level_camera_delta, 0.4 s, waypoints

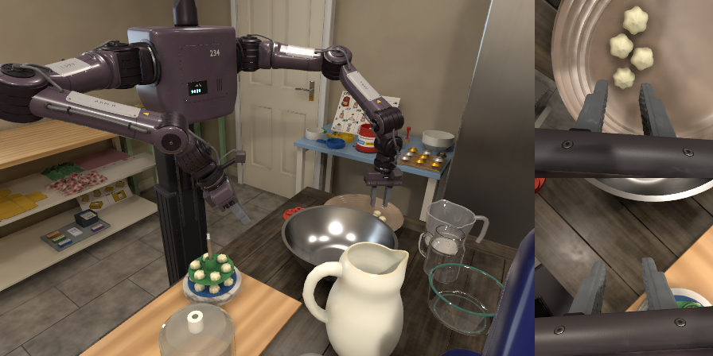R -61 464 755, 51 85 13, 24 0 -97, 35. L 372 564 1000, 0 100 0, -100 0 1, 30. Base. Camera 618, 0 43 90, 100 0 0

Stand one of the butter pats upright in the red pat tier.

R500500500 L500528500500500500500 B500500500
